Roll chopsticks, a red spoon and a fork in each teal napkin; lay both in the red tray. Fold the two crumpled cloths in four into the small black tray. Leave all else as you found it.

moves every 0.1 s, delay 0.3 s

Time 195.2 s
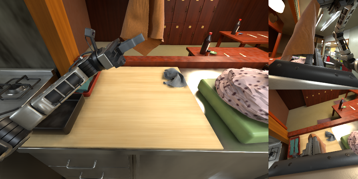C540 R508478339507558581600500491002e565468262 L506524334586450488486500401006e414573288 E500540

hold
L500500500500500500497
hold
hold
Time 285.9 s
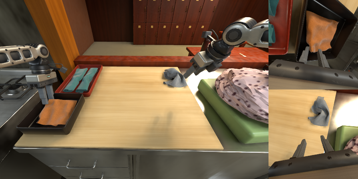C540 R563571355483590540593500538050e609512272 L403593340501592462502462408030e396527290 E500540

L513475493511495496500
L514477493510495496500
L516479493510496497500
L517480492509496497500
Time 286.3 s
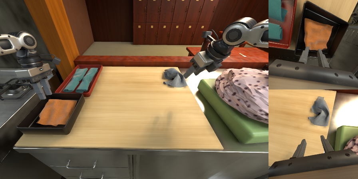C540 R563571355483590540593500538050e609512272 L407583338507597478505478403030e386522279 E500540

L515484493507496497500
L511489495505497498500
L506495498
hold
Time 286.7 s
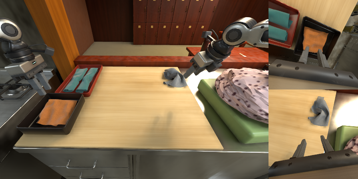C540 R563571355483590540593500538050e610512272 L414573335513599494511493401030e380520271 E500540

L500500500
hold
L499501500500500500495
L497506500501499501500
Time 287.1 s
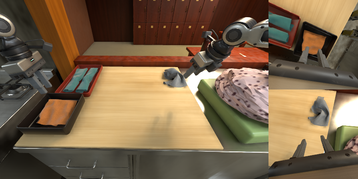C540 R563571355483590540593500538050e610512272 L416572334514599497512495401030e380520270 E500540

L493512501501499502500e498500496
L489520501502498503495
L487525502502496504500
L486529501502495505495
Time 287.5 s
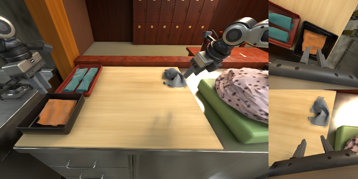C540 R563571355483590540593500538050e610512272 L413575334512599498513496401019e379520269 E500540

L487529502501495505500
L489527503500494505495
L492524503500494505500
L495521503499494504497
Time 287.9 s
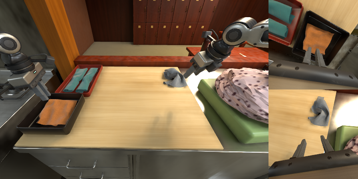C540 R563571355483590540593500538050e610512272 L408586335506600501520499402015e378523268 E500540

L496519503499495503500
L497517503500497502497e503501505
L498515503
L498510503
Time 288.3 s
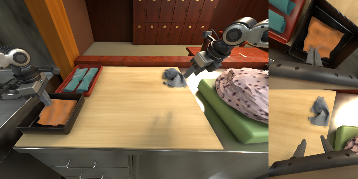C540 R563571355483590540593500538050e610512272 L406596336500600500528500404002e379526271 E500540

L497507504
L496503505
L496501507
L495500508
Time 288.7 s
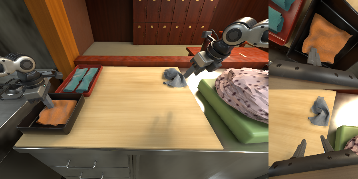C540 R563571355483590540593500538050e610512272 L405601338500600500529500404000e380527273 E500540

L494501508
L494501508
L495500507
L496500505
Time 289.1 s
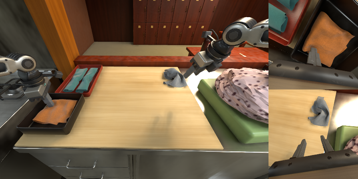C540 R563571355483590540593500538050e610512272 L403601341500600500529500404000e382527275 E500540

L497500504
hold
hold
hold
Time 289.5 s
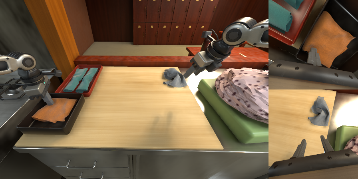C540 R563571355483590540593500538050e610512272 L401601344500600500529500404000e383528276 E500540

L500496499500499500540
L500492499500498500540
L501487500500498500540
L501483500500497500527
L502481499500495500500
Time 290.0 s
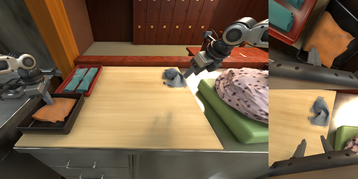C540 R563571355483590540593500538050e610512272 L401600343500600500530500405033e383527276 E500540

L502482498500494500500
L504484496500492500500
L506485493500489500500e498491495
L507485490500485500500
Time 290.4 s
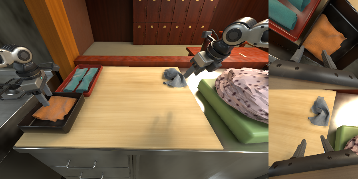C540 R563571355483590540593500538050e610512272 L401593343500600500535500407060e382525275 E500540

L509486488500482499500
L510488488500482499500
L509491487499484500500
L509493486500485500500
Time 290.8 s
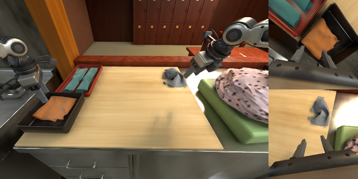C540 R563571355483590540593500538050e609512272 L404586340500600501552501415060e380522271 E500540

L510495485501485499500
L510496484501485498500
L511496484502485498500
L510497484502486498500
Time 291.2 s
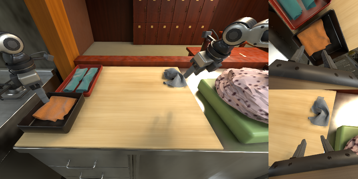C540 R563571355483590540593500538050e609512272 L408583334500600501571501430060e378521267 E500540

L509497485502488498500
L507499489502491498500
L504499493502495499500
L502500497
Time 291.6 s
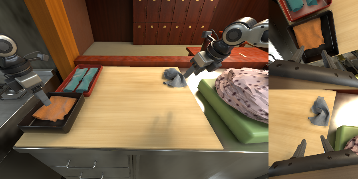C540 R563571355483590540593500538050e610512272 L412581327502600504585500447060e375523261 E500540

L501500499500499500500
hold
hold
R501503503500500500497 L505498501500501500495e502496503
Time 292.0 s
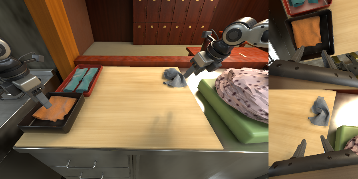C540 R563571355483590540593500538050e610512272 L414581324503600507588500453060e374523259 E500540

R502506506501499500500 L511496501501502499500e503493504
R503511511501499500497 L520493502502504499495
R505515514501499500500 L527491502502505499500
R505517517502499501497 L533490503503506498495
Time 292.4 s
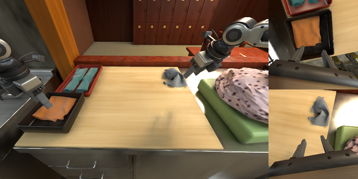C540 R563572356483590540593500538047e609512273 L415580324503600507588500452055e374522260 E500540

R506519519 L536490504503507497500
R506519519501499500500 L537490504504507497500
R505518518501498500500 L535491505504507498500
R504516516 L533494506504507498500e512490516
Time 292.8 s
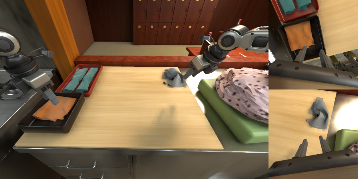C540 R566579363482589542592500539041e607517277 L429576325507599511583500445045e377519265 E500540

R505514514 L532495506503507497500
R504514513501499500497 L533496507504507496500
R504514513 L534497509505508495500
R503514514 L535497510505508495500
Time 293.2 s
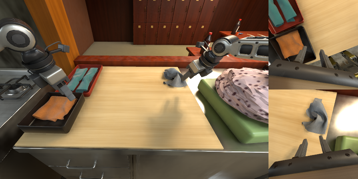C540 R568586370481589542591500541041e604521282 L442573327511598515578501437045e383515272 E500540

R503513513500500500500 L534497511504508496500
R503512511 L530498510504508496500e514496514
R503510510e491506508 L526498508504507496500
R501507507 L518498506503504497500
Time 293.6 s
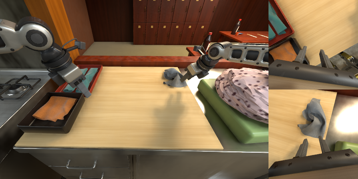C540 R569592375480588543591500542038e601526286 L457572331519596519570500429045e389514279 E500540

R501504505 L512499504502503498500
R501502502500499500500 L506499502
hold
R500500500
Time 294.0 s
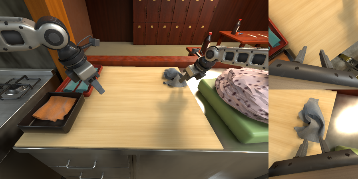C540 R570596379480588542591500542038e598528288 L468571334526594522563500423045e393513283 E500540

hold
R500501500
R500504501
R500508503
R500511505
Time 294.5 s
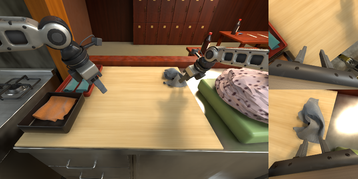C540 R570596380480588542590500543038e598529288 L468571334526594522563500422045e393513283 E500540

R499514505
R499512503
R500509502
R501506501
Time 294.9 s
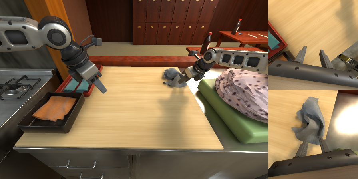C540 R571600381480588542590500543038e596532290 L468571334526594522563500422045e393513283 E500540

R500506500
R500505500
R500504500
hold
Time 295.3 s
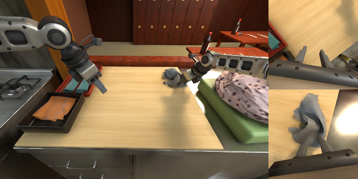C540 R570603382480588542590500543038e595534291 L468571334526594522563500422045e393513283 E500540

hold
R500504500499500500495
hold
R499504499499500500495
hold
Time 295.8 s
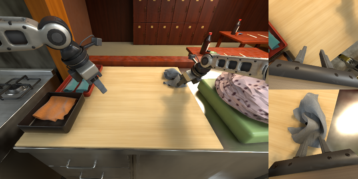C540 R571604382480588543591500543038e595534291 L468571334526594522563500422045e393513283 E500540

R499504499499500500495
hold
R500504499499500500495
hold
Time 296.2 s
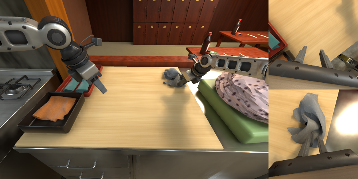C540 R571604382481588543591499542023e594534291 L468571334526594522563500422045e393513283 E500540

R499504499499500500495
hold
R499504499499500501496
hold
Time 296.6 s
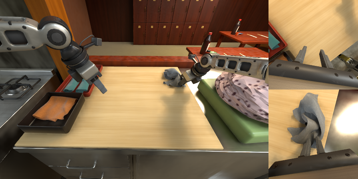C540 R571604382481588543591499542013e594534291 L468571334526594522563500422045e393513283 E500540

R500504499499500500497
hold
R500504499499499500497
hold
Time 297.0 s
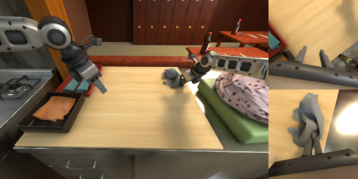C540 R570604382480588543591500542003e594534291 L468571334526594522563500422045e393513283 E500540

hold
R501504499500500500504
hold
hold
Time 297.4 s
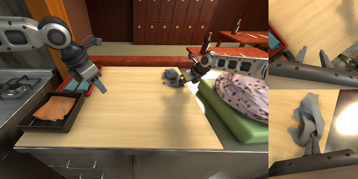C540 R570604382480588543590500543002e594535291 L468571334526594522563500422045e393513283 E500540

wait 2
R500500497
R499496495
R498491494
R498487492e506486496
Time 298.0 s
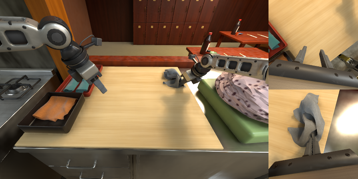C540 R570604382480588543590500543002e595534290 L468571334526594522563500422045e393513283 E500540

R496489489499500500500
R495494485499501499500
R494497480499501499500
R492497475498501500500
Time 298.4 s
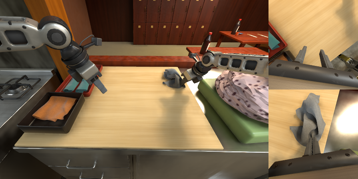C540 R569600379480588543590500543002e598529288 L468571334526594522563500422045e393513283 E500540

R490498471497502499500
R489498468497502499500
R489498467497502499500e513494487
R490499468497502499500
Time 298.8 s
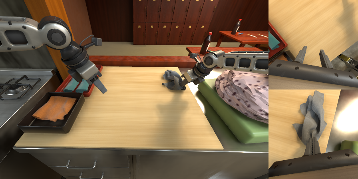C540 R566598370481589541591500541002e603524284 L468571334526594522563500422045e393513283 E500540

R490500470497502499500
R490500471497501499500e508499491
R490500471497501499500e509504491
R490500471497502499500e507500492 L500500500
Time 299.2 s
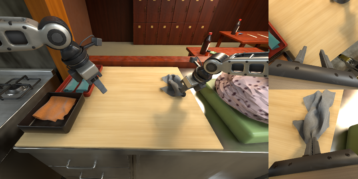C540 R561598354485591538593500537002e607522278 L468571334526594522563500422045e393513283 E500540

R489500469497502499500e504496494
R488500468496501498500e505498494
R489500469496501498500e503498496
R490501470496501499500e503498496
